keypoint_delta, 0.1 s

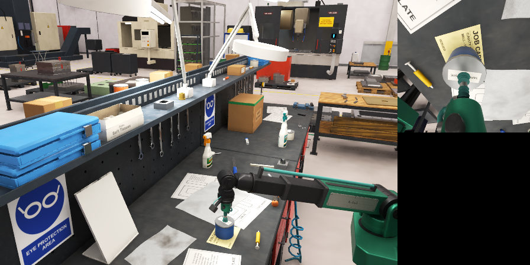R 115 766 1104, 0 100 0, -92 0 40, 0. Camera 837, 0 32 95, 100 -1 0

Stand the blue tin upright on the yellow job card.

R500501500500500500500500500
